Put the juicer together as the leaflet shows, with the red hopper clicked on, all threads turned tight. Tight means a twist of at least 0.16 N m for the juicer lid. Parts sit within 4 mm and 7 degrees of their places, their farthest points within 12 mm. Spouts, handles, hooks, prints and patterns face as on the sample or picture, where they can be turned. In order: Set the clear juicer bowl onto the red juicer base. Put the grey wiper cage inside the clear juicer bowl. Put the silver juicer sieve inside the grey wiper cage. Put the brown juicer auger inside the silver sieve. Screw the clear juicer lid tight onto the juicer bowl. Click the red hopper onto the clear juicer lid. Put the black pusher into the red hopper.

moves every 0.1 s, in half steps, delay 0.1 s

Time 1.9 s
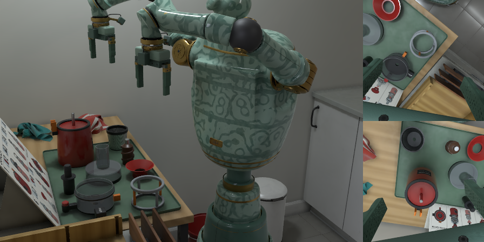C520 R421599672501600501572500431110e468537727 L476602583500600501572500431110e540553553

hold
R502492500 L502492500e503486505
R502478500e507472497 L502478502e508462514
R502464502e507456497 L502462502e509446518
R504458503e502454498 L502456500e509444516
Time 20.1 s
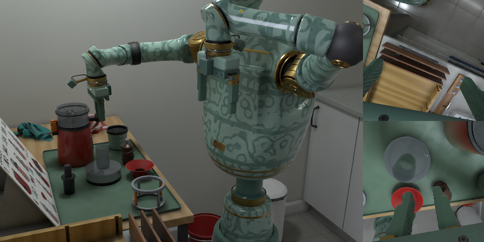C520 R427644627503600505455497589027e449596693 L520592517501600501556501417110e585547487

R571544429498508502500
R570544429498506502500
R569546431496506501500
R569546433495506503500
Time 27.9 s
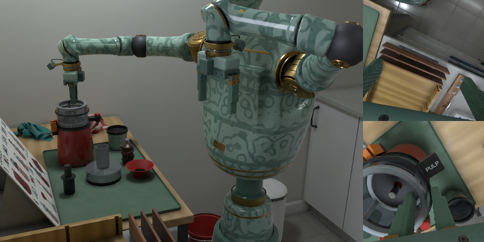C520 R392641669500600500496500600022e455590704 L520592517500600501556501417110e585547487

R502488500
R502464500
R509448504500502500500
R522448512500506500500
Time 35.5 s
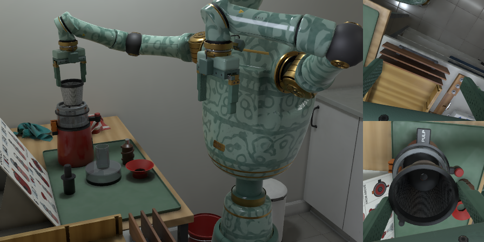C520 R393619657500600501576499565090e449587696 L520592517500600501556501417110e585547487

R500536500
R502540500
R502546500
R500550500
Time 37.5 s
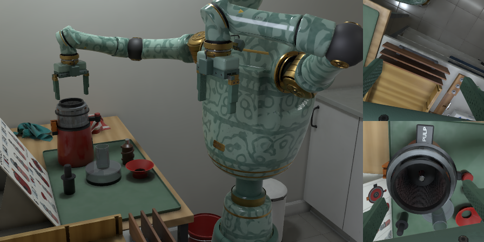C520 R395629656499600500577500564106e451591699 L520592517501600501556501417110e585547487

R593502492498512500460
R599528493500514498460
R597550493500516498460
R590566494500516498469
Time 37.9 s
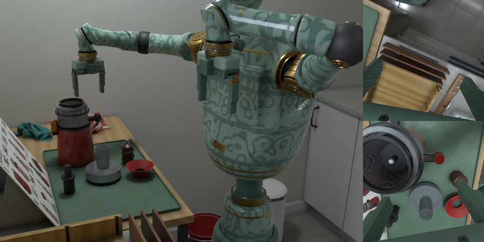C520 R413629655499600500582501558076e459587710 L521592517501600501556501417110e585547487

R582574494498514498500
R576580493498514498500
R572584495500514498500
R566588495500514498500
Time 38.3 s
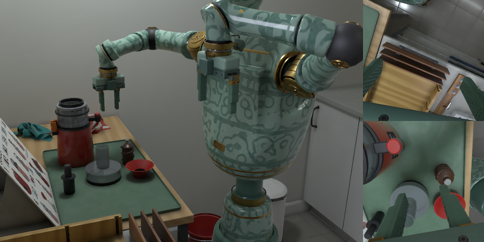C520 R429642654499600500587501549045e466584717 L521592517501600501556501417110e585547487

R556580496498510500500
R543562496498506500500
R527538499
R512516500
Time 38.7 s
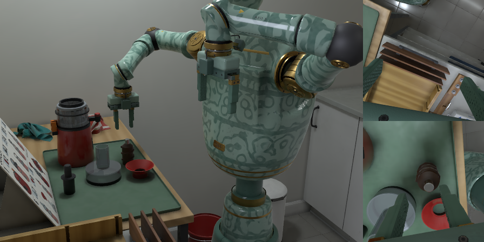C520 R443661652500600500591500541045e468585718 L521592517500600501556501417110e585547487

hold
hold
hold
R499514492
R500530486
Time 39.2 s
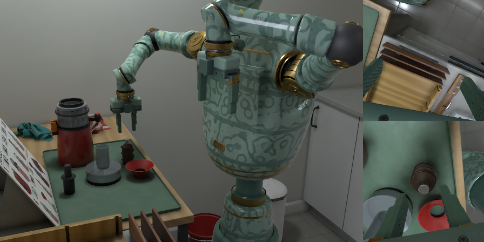C520 R445663652500600500591500541045e468585718 L521592517500600501556501417110e585547487

R502538490
R501540496
R502536500
R502526502
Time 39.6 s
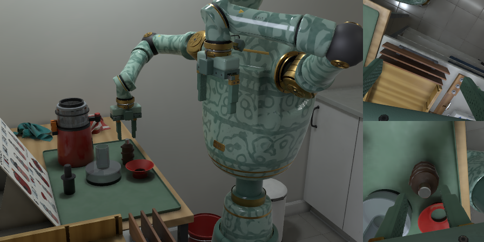C520 R445671650500600500591500541045e465590716 L520592517500600501556501417110e585547487

R500514500
hold
hold
R502498500500500500460
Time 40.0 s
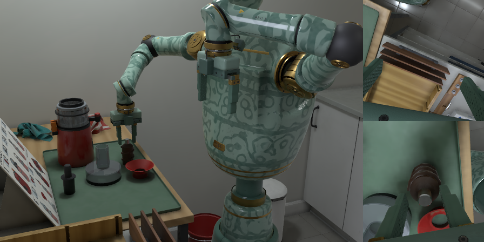C520 R445675650500600500591500541045e465592715 L520592517500600501556501417110e585547487

R502498500500500500460
R500500500500500500460
R500500502500500500483
R500496500
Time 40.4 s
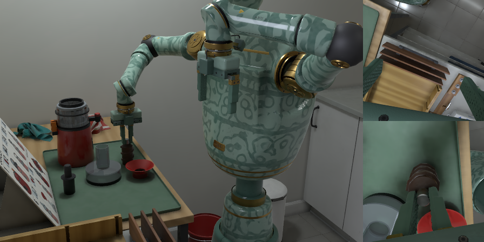C520 R445675650500600500591500541017e465592715 L521592517500600501556501417110e585547487

R500482500
R498462500
R491438503
R483418505
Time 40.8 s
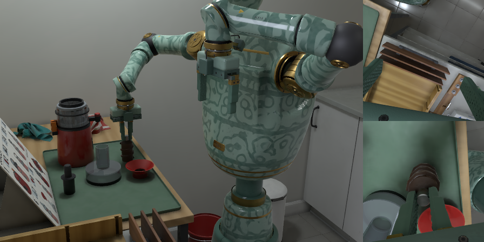C520 R445669651500600500591500541017e465590716 L520592517501600501556501417110e585547487

R477406506
R470400507
R466398506
R464398508
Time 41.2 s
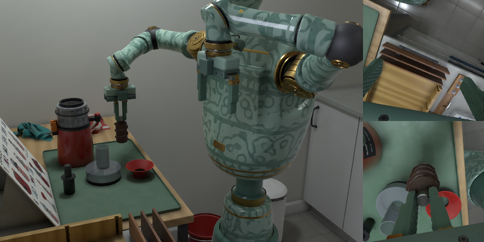C520 R439649652500600500591500541017e468584718 L520592517500600501556501417110e585547487

R460400509
R457404511
R452406510
R445408513
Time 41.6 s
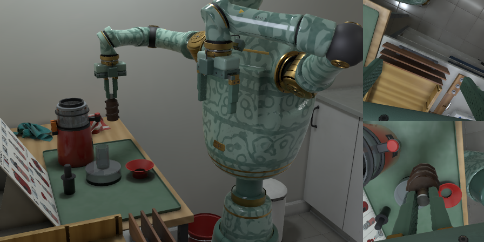C520 R430627654500600500591500541017e466582717 L521592517500600501556501417110e585547487

R439414513
R430424516e462496463
R420444518e464482463
R416464517e466480461 L502500500
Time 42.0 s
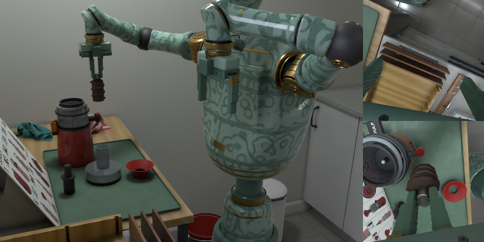C520 R415610657501600500591500541017e459583710 L520592517500600501556501417110e585547487

R428486516e475488469
R445502513e485498479
R470506509e492502488
Re498500498
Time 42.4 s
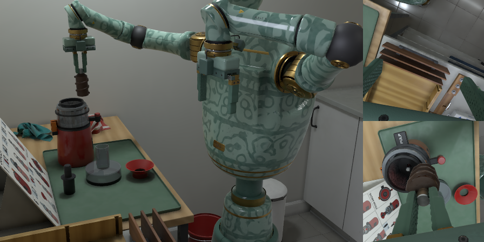C520 R402608660501600500591499541017e454580703 L520592517500600501556501417110e585547487

hold
hold
R478502488
R457508478e476498463
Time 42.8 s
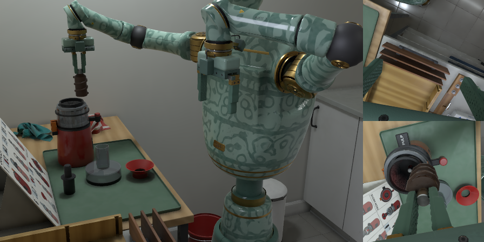C520 R401608660500600500591500541017e453580703 L521592517500600501556501417110e585547487

R458524476
R469536482
R485540491
R496538497
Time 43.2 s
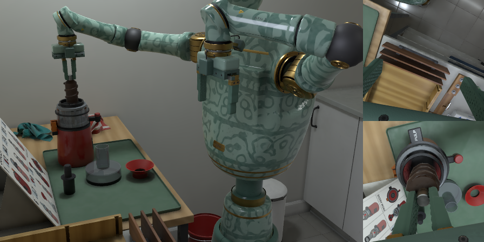C520 R393614656501600500591499541017e449582696 L520592517501600501556501417110e585547487

R500542502
R500548500
R502554500
R502554500
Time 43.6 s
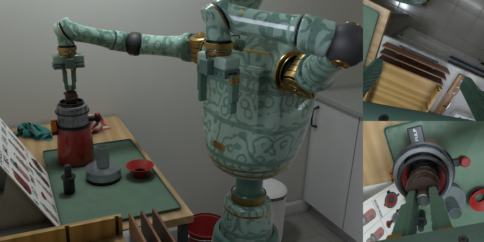C520 R392625656500600500591500541017e450586697 L521592517500600501556501417110e585547487

R500544500
R500532500
R502516500
R502504502
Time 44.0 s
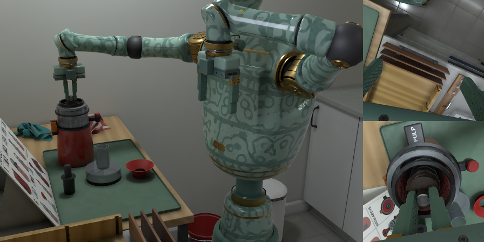C520 R392634656500600500591500541017e450590698 L521592517500600501556501417110e585547487

R500502502
hold
R500502500500500500521
hold
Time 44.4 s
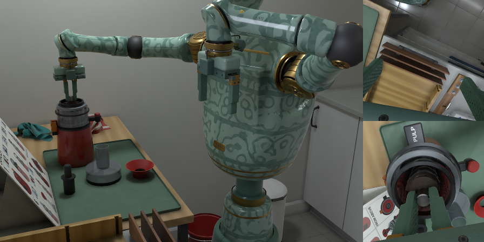C520 R392634656500600500591500541017e451590698 L521592517500600501556501417110e585547487

hold
hold
R502496500
R502478500
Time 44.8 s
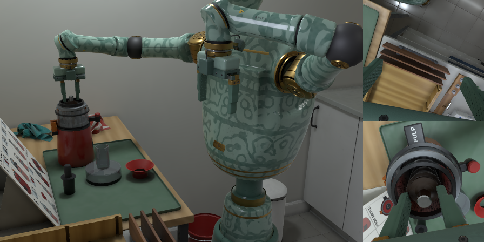C520 R392634656500600500591500541038e451590698 L521592517500600501556501417110e585547487

R502460500
R507456495
R515464484500498500500
R530482469500496500500
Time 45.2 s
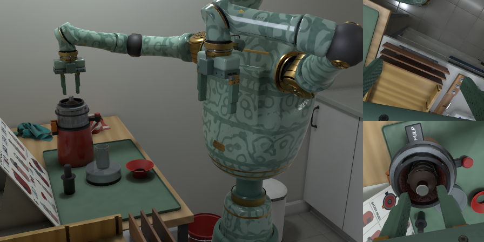C520 R393626655500600500591500541038e450588698 L521592517500600501556501417110e585547487

R547504454500494500500
R557528443500490500500
R560546440500486498538
R558556437500484498500
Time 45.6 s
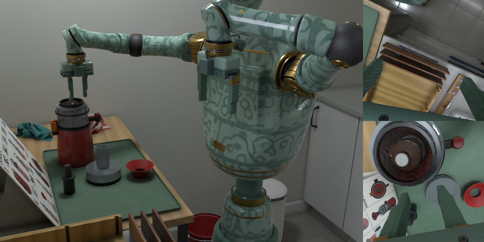C520 R404629644499600500589501546038e451588698 L521592517501600501556501417110e585547487

R558562439500484498500
R555566443500486500500
R555566445500486500500
R552568446498486500500
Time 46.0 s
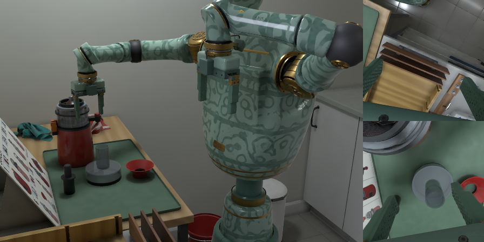C520 R416643631500600501583500556076e450593696 L521592517501600501556501417110e585547487

R548566450498488500500
R540554460500492500500e498538477
R529538473500496500500
R515520486
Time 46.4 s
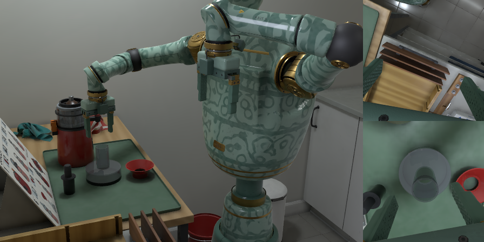C520 R425656622500600500578500562076e449601691 L521592517500600501556501417110e585547487

hold
hold
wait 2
R501516494
R501534492
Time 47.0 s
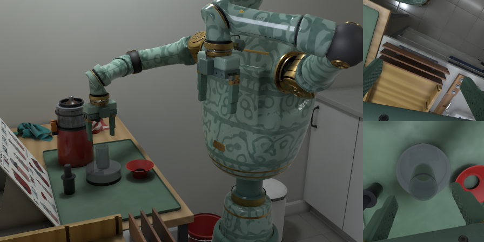C520 R426657621500600500578500562076e449603690 L521592517500600501556501417110e585547487

R501538494
R500532498
R502532500
R500532500
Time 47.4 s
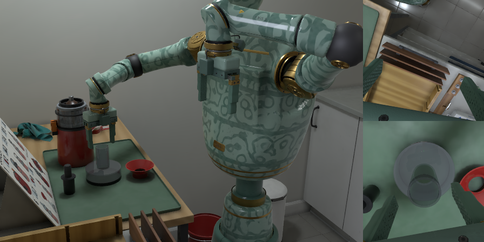C520 R427665619500600500578500562076e450607688 L521592517500600501556501417110e585547487

R500532500
R500532500
R500528500
R500520500
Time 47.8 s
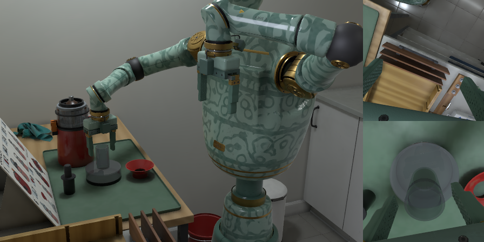C520 R427672619500600500578500562076e451610688 L521592517500600501556501417110e585547487

R502510500
R502502502500500500460
R500500500500500500460
R500500500500500500460
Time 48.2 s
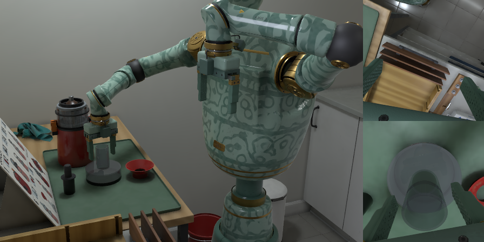C520 R427675619500600500578500562068e451611687 L521592517500600501556501417110e585547487

R500500500500500500490
R500496500500500500490
R500486500500500500490
R497470504500498500500
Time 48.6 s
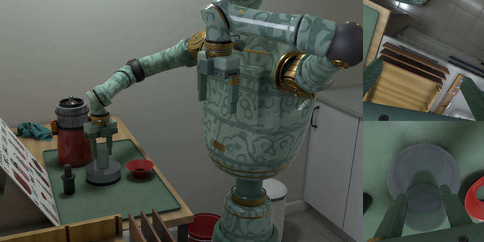C520 R427675619500600500578500562047e451611687 L521592517501600501556501417110e585547487

R494452509500494500500
R490436512500486500500
R487422514500468500500
R488414510500452500500
